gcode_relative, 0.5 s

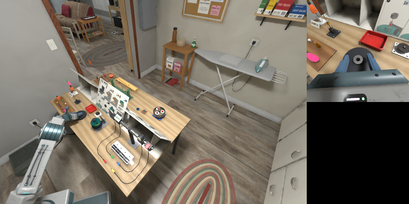R 800 -99 869, 75 -29 -59, -37 -93 -1, 52. Base. Camera -126 -601 1811, 67 -17 -72, -26 -97 -1

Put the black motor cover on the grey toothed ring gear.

G91 G1 X3.3 Y-1.8 Z-11.2
